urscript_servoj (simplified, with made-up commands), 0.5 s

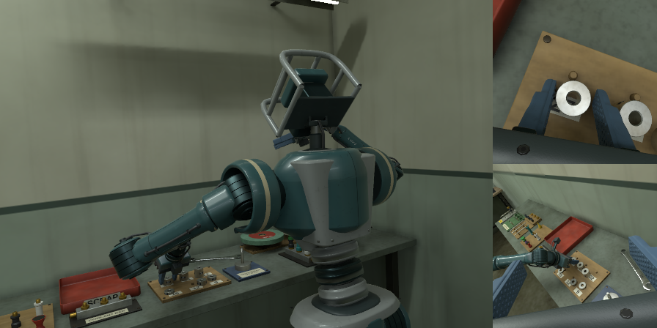R joints 73 65 -28 124 -76 61 17, 411 -151 1333, 53 79 -32, 79 -59 -16, 110. L joints 46 53 -65 104 -147 65 60, 535 272 881, 57 5 -82, 10 -100 1, 40. Torso joints 447. Base. Camera -689 662 1365, 85 -52 -7, -52 -85 -6
right: servoj([1.2658, 1.1314, -0.4943, 2.1717, -1.3180, 1.0573, 0.2955])
right: rq_move(0)
left: servoj([0.7968, 0.9266, -1.1300, 1.8208, -2.5649, 1.1313, 1.0536])
left: rq_move(161)
set_torso([0.447])
set_base([0.000, 0.000, 0.0000])

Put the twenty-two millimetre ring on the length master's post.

right: servoj([1.2651, 1.1325, -0.4933, 2.1724, -1.3170, 1.0568, 0.2952])
left: servoj([0.8089, 0.9347, -1.1217, 1.8371, -2.5485, 1.1498, 1.0478])
left: rq_move(200)
